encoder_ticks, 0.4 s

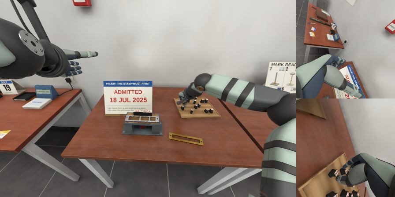R joints 130 39 55 91 61 4 -53, 600 -281 60, 4 -25 -97, 99 13 0, 14, tips 13 21 105, 13 58 105, 5 36 63, -8 34 55. L joints 170 31 69 109 81 -6 93, 478 159 380, 86 -46 -22, -34 -84 42, 81, tips 13 10 103, 18 -89 104, 3 -89 105, -11 -90 102. Torso joints 529. Base. Camera 140 -9 476, 79 -8 -61, -10 -100 0
3526,2488,2670,3079,2740,2099,1447,14,13,21,105,13,58,105,5,36,63,-8,34,55,3981,2402,2828,3290,2967,1978,3106,81,13,10,103,18,-89,104,3,-89,105,-11,-90,102,529,0,0,2048

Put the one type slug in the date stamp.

3496,2500,2653,3093,2703,2132,1450,14,13,21,105,12,58,105,5,36,63,-8,34,55,3981,2402,2828,3290,2967,1978,3107,81,13,10,103,18,-89,104,3,-89,105,-11,-90,102,529,0,0,2048
